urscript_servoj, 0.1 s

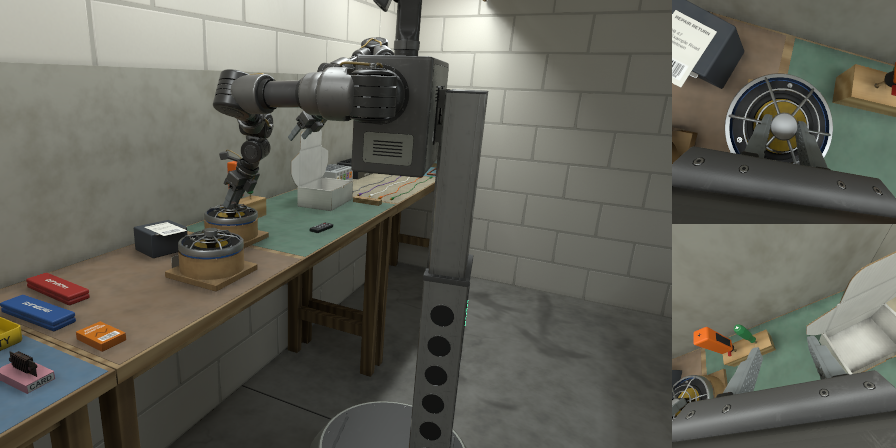R joints 127 56 -133 136 -72 -39 5, 508 -421 313, 67 -24 -70, -34 -94 0, 64. L joints 90 -9 -115 77 -59 -23 -14, 593 -62 130, 48 -9 -87, -17 -99 1, 34. Torso joints 869. Base. Camera -191 1304 531, 29 -91 -29, -95 -31 3
servoj([2.2143, 0.9749, -2.3166, 2.3708, -1.2508, -0.6797, 0.0823]) # right
rq_move(107) # right
servoj([1.5639, -0.1537, -2.0029, 1.3414, -1.0256, -0.4001, -0.2388]) # left
rq_move(176) # left
set_torso([0.869])
set_base([0.000, 0.000, 0.0000])

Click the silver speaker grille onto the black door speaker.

servoj([2.2122, 0.9748, -2.3126, 2.3571, -1.2440, -0.6717, 0.0670]) # right
servoj([1.5536, -0.1553, -2.0055, 1.3097, -1.0175, -0.3620, -0.2690]) # left
rq_move(205) # left
set_torso([0.868])
set_base([0.000, 0.000, 0.0003])
